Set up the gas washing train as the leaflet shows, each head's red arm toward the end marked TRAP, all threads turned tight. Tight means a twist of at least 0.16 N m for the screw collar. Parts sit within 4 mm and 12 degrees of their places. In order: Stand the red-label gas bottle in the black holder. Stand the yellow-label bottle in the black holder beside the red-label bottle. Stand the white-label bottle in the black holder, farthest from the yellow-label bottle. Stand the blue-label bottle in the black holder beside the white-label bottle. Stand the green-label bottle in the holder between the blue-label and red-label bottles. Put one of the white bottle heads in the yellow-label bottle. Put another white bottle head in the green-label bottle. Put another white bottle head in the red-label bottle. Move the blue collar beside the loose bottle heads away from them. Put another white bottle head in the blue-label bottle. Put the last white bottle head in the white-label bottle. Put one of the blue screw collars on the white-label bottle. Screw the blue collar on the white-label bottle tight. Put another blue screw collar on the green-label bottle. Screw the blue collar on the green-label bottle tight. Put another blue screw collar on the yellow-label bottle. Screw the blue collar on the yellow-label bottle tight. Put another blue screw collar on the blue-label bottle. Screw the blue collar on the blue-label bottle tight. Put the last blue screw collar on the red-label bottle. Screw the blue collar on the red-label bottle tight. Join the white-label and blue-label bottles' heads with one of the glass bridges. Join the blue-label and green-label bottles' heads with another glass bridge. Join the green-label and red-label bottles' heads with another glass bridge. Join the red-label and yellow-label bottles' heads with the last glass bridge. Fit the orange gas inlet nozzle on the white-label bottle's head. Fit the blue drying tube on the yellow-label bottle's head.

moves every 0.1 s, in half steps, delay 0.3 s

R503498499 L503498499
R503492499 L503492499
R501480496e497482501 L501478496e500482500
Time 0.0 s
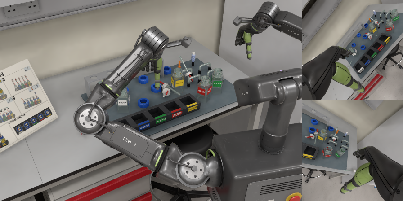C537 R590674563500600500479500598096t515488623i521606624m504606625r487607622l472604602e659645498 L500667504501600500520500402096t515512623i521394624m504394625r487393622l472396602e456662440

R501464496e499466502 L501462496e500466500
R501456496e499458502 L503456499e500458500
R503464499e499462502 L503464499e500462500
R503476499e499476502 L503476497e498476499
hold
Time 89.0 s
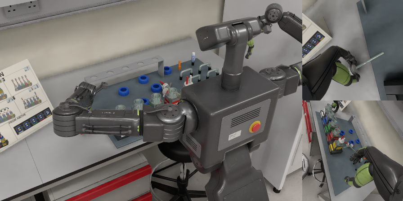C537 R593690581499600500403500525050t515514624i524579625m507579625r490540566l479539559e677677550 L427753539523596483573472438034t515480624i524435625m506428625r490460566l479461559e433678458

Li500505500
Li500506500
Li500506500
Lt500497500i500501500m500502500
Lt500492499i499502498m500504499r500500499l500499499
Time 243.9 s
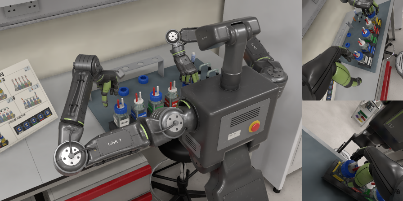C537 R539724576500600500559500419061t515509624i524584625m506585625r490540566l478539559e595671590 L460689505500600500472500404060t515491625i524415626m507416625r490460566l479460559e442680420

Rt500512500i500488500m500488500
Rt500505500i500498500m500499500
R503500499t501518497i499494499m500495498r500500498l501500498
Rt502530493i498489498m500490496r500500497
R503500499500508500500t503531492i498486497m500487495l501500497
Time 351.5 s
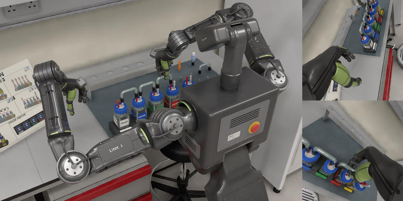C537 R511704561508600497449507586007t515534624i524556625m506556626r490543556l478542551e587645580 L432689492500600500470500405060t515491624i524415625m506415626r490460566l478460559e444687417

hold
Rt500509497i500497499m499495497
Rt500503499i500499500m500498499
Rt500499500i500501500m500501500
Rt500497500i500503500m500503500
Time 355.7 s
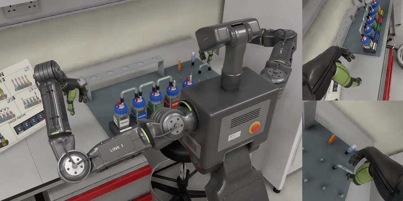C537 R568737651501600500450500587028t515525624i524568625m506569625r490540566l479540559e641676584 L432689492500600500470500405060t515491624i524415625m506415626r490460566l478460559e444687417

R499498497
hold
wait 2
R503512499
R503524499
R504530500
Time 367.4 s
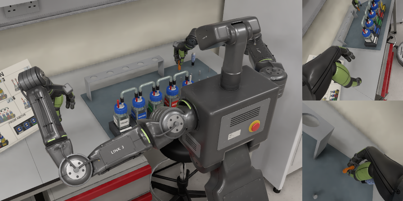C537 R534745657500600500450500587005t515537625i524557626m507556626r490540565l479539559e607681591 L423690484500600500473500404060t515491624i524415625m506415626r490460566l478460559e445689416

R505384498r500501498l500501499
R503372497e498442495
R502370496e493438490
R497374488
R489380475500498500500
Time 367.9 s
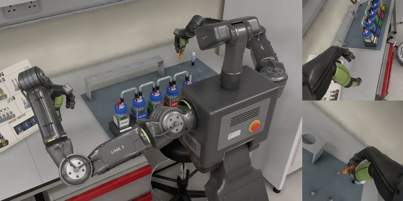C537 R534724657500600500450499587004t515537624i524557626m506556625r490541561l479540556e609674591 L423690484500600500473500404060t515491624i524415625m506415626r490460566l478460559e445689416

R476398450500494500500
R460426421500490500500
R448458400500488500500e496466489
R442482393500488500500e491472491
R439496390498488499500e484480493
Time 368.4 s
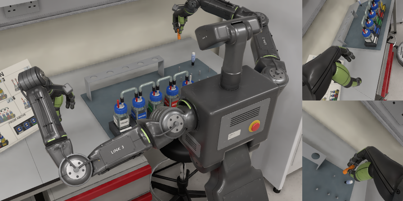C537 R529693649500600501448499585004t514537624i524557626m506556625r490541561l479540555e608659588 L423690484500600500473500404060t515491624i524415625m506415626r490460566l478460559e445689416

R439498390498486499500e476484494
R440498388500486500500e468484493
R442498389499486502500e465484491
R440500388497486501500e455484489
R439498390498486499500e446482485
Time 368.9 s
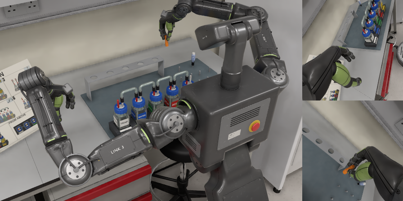C537 R513690620500600501438499578004t514537624i524557626m506556625r490541561l479540555e605652586 L423690484500600500473500404060t515491624i524415625m506415626r490460566l478460559e445688416

R439498390500486500500e440482482
R439498390500488500500t501504499i499496498e437484479
R442498389500488500500e433486475
R442498389499486502500e431488469
R441498391499486502500e427488463
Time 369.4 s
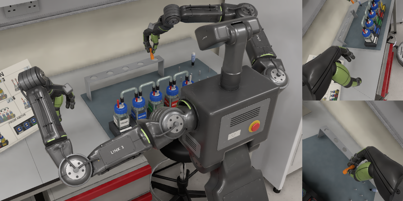C537 R495690589500600501428499570004t514537624i524557626m506556625r490541561l479540555e593647582 L423689484500600500473500404060t515491624i524415625m506415626r490460566l478460559e445689416

R441498391500486500500e423490457
R439498390500486500500e422492450
R440498388499486502500e422492444
R441500391499488502500
R442506393500488500500
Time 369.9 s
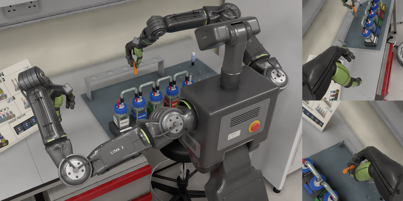C537 R478690559500600501420500560004t515537624i524557625m506556625r490541561l479540555e574643573 L423690484500600500473500404060t515491624i524415625m506415626r490460566l478460559e445688416

R457526415500490500500
R478554455499494502500
R496554489
R504526500
hold
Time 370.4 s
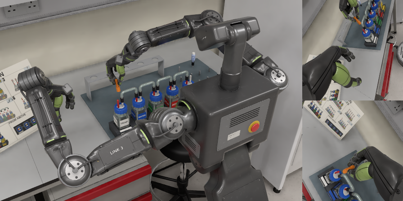C537 R463694532500600501414500551004t515537624i524557625m506556625r490541561l479540555e554644558 L422690483500600500473500404060t515491624i524415625m506415626r490460566l478460559e445688416

R503498497
hold
hold
R507500499506500507500
R510504498511500514500e502510510
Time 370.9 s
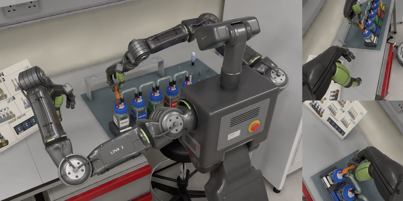C537 R463700532499600500414499551004t515537624i524557625m506556625r490541561l479540555e553647559 L423690484500600500473500404060t515491624i524415625m506415626r490460566l478460559e445688416

R510506498512500516500e500516511
R508508497510500513500e497516507
R505504498506500507500
hold
hold
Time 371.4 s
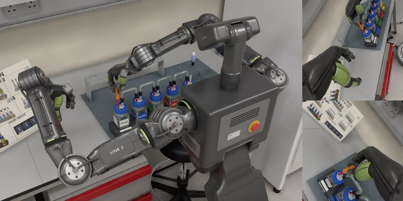C537 R464702532490599507415488550004t515537624i524557625m506556625r490541561l479540555e554648561 L423690484500600500473500404060t515491624i524415625m506415626r490460566l478460559e445688416

hold
R505502498502500501500
R505508498
R505514498502500501500
R505516498e492522503
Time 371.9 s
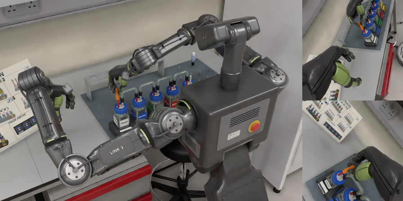C537 R464702532488599509415485550004t515537624i524557625m506556625r490541561l479540555e554649561 L423690484500600500473500404060t515491624i524415625m506415626r490460566l478460559e445688416

R504516500e490530507
R502516501e491528505
R503508499e493518501
Re496508498
hold
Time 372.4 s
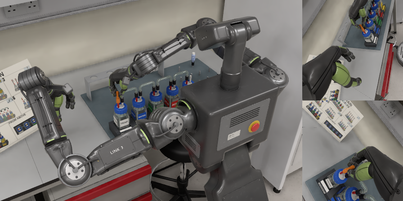C537 R464707532488599510415484550004t515537624i524557625m506556625r490541561l479540555e553653563 L423689484500600500473500404060t515491624i524415625m506415626r490460566l478460559e445688416

R504500500
Rt500503499i500498499
Rt500501500i500499500m500499500
R503498499t500499500i500501500m500501500
Rt500497500i500503500m500504500
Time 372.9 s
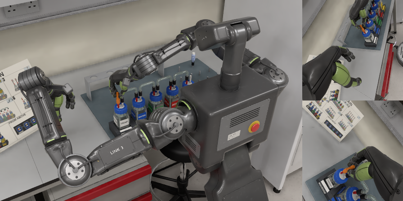C537 R464707532488599510415484550004t515537624i524557625m506555625r490541561l479540555e552655563 L423690484500600500473500404060t515491624i524415625m506415626r490460566l478460559e445688416

R503498499t500495500i500505500m500506500
Rt500487500i500514500m500515500r500500502l500500502
Rt501489500i500511500m500512500r500499503l500499502
Ri500507500l500499503
Ri500501500r500500502l500500502
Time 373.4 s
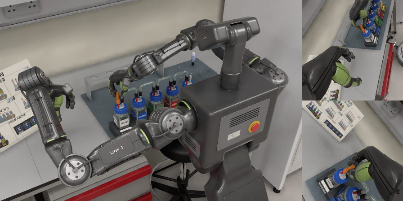C537 R464708532488599510415484550013t514533624i524561625m506560625r490541561l479540555e552655563 L423690484500600500473500404060t515491624i524415625m506415626r490460566l478460559e445688416

Rm501500500r500500502l500500502
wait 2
R504492500
R509462495
R516434498
R537444534500504500500
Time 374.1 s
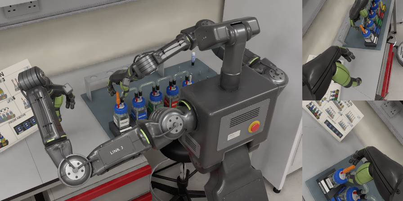C537 R464707532488599510415484550032t515523624i524570625m507570625r491540566l478539559e552655563 L423690484500600500473500404060t515491624i524415625m506415626r490460566l478460559e445688416

R559472574498508499500e560486548
R571496601496510498500e575500562
R574508609495512498500e581510560
R572514609495512498500e583516554
R571512606496512498500e584518548
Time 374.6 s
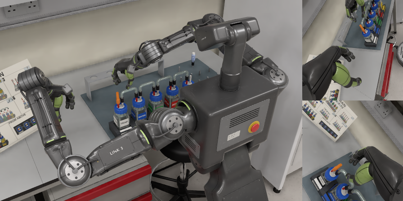C537 R471697539488599510416485553032t515523624i524570625m507570625r491540566l479539559e561650569 L423690483500600500473500404060t515491624i524415625m506415626r490460566l478460559e445688416

R571512606497512497500e584520542
R571512606497512497500e586520534
R570512608496512498500e583520526
R572514609496512498500
R572512609499512497500
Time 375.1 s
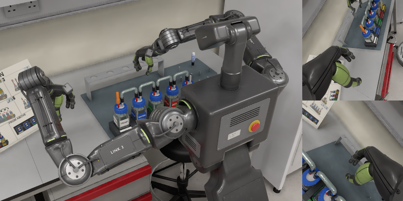C537 R490700569491599507423488562032t515523624i524570625m507570625r491540566l479539559e585655584 L423689484500600500473500404060t515491624i524415625m506415626r490460566l478460559e445688416

R572512609499512497500
R572512609496512498500e566520505
R572512609496512498500e558518502
R572510609499512497500e548516500
R570512608499512497500e540516498
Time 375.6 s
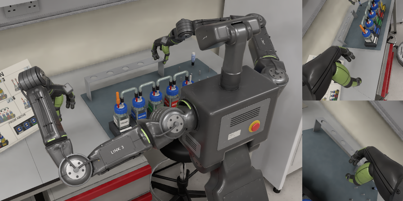C537 R509705599494600505430492571032t515523624i524570625m507570625r491540566l479539559e607661589 L423690484500600500473500404060t515491624i524415625m506415626r490460566l478460559e445689416

R570512608498512499500e531516499
R570512608498512499500
R572512609499512497500
R574512609497512497500
R570510608499512497500
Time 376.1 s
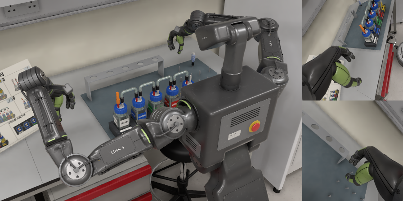C537 R528709629496600503438495578032t515523624i524570625m507570625r491540566l479539559e620666589 L423690484500600500473500404060t515491624i524415625m506415626r490460566l478460559e445689416

R569518605499512497500e481514504
R561542590501510498500e474522508
R546570569501508498500e475534507
R525584537e483538503
R508578512
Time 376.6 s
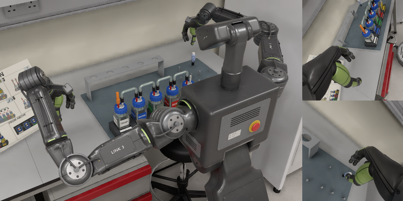C537 R547713659499600500447499585032t515523624i524570625m507570625r491540566l479539559e620671590 L423689484500600500473500404060t515491624i524415625m506415626r490460566l478460559e445689416

R501548498
hold
hold
hold
hold
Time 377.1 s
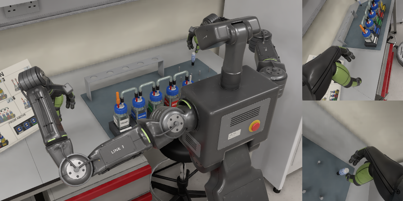C537 R553732669500600500450500587032t515523624i524570625m507570625r491540566l479539559e616679591 L423690484500600500473500404060t515491624i524415625m506415626r490460566l478460559e445689416

hold
R501514498
R500530496
R501540494
R502536496499502502500
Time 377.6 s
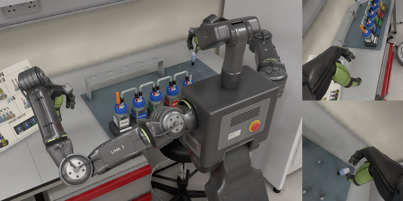C537 R553732669500600501450500587032t515523624i524570625m507570625r491540566l479539559e617679591 L423690484500600500473500404060t515491624i524415625m506415626r490460566l478460559e445689416

R503520499
R503506499500500500500
hold
R503498497
hold
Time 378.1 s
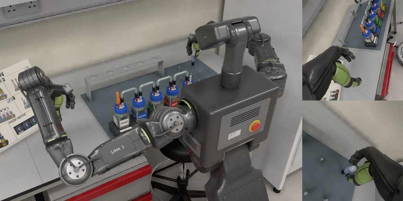C537 R553740668499600500451500587032t515523624i524570625m507570625r491540566l479539559e616683591 L423690484500600500473500404060t515491624i524415625m506415626r490460566l478460559e445689416

Rt500505500i500496500m500495500
hold
Rt500505500i500496500m500495500
Rt500504500i500496500m500495500
Rt500504500i500496500m500495500
Rt500504500i500496500m500495500
Rt500499500i500495500m499500500
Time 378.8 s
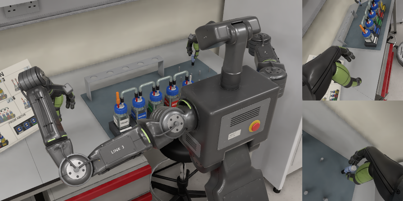C537 R553740668500600500451500587023t515528624i524566625m507566625r491540566l479539559e616683591 L423690484500600500473500404060t515491624i524415625m506415626r490460566l478460559e445689416

Ri500495500
Ri500495500
Rt500506498i499500499m500497499
R502492496t500508498r499501498l500500498
R501466487r500500497
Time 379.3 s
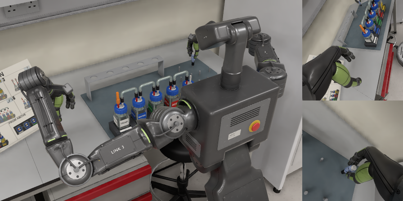C537 R553740668500600500451500587018t515528625i524560626m506562626r491540566l479539559e616683591 L423690484500600500473500404060t515491624i524415625m506415626r490460566l478460559e445689416

R500440471500498500500t500505499i500499500r500500497l501500497
R494434434500494500500i500498500m500497499r500500497e547464492
R490442399500492500500l500501498e560460487
R488448383497490501500t500505499i500498499r500501498
R487450376497490501500t500506499m500496498l500501498
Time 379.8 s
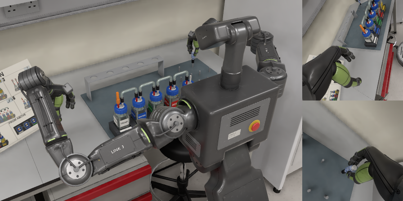C537 R552734666500600500450500587016t515531624i524561625m506562625r490540563l479539557e620680590 L423690484500600500473500404060t515491624i524415625m506415626r490460566l478460559e445689416

R485448375498490499500r500501498
R484448377498490499500
R484448377497490501500i499498500m500496499e520476489
R484448377497488501500e513470490
R485446375498488499500e503468493
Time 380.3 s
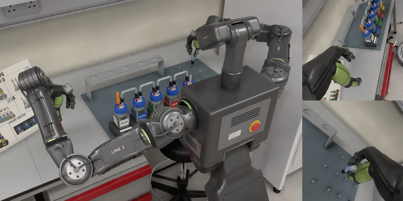C537 R549719635500600501443499582015t515531624i524560625m506562625r490541560l479540554e635672586 L423689484500600500473500404060t515491624i524415625m506415626r490460566l478460559e445689416

R485448375498490499500e493468497
R484448377498490499500e485466500
R485448380498490499500e476460500
R488458394498490499500
R492470415498492499500
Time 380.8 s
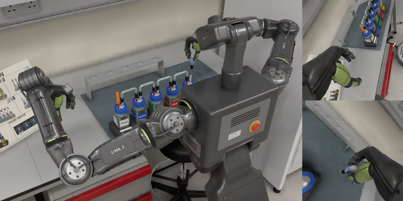C537 R544705602499600501435499576016t515531624i523560625m506562625r490542559l479541554e638664583 L423690484500600500473500404060t515491624i524415625m506415626r490460566l478460559e445689416

R498484451
R501494483
Rt500504499
Ri500499499
Rr500500501
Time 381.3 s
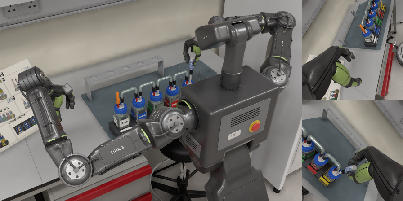C537 R541696578500600501430499572016t515531624i523560625m506562626r490542559l479541554e632656583 L423690484500600500473500404060t515491624i524415625m506415626r490460566l478460559e445688416

R502502496499498502500i500499500
R501504494498500504500l500500501
R502504496
hold
hold
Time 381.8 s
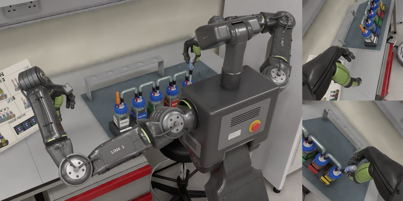C537 R541696577499600500430499571016t515530624i524560625m506562625r490541560l479541554e632656584 L423690484500600500473500404060t515491624i524415625m506415626r490460566l478460559e445688416

R503498499
hold
R503502497
R503508497
R504512500497500501500
R504514500
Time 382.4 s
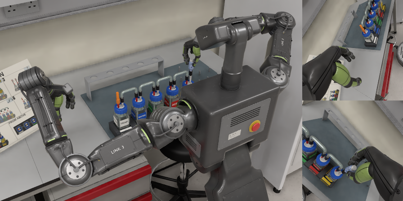C537 R540697577498600500430499571016t515530624i524560625m506562625r490541560l478541555e632657584 L423690484500600500473500404060t515491624i524415625m506415626r490460566l478460559e445688416

R503518499
R503518499
R503512499
hold
hold
